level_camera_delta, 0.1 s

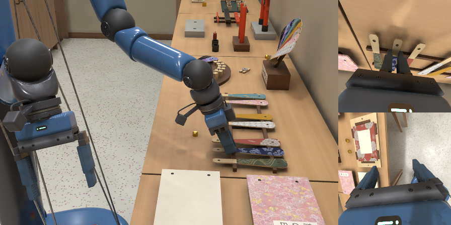R -188 443 583, 23 91 -35, -97 22 -7, 94. L 162 587 942, 41 91 -3, 8 0 100, 17. Base. Camera 1435, 0 46 89, 100 0 0

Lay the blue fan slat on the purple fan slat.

R500500500 L499480501500500500483 B500500500
